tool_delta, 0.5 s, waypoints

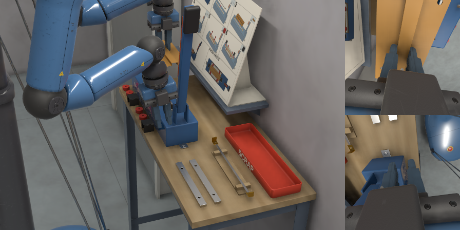R -22 862 1347, 14 99 4, -94 15 -32, 20. L -27 826 1747, 0 100 0, -95 0 -33, 20. Base. Camera 974, 0 53 85, 100 0 0

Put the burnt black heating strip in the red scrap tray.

R387485493500499500500 L492496498500500499490 B500500500
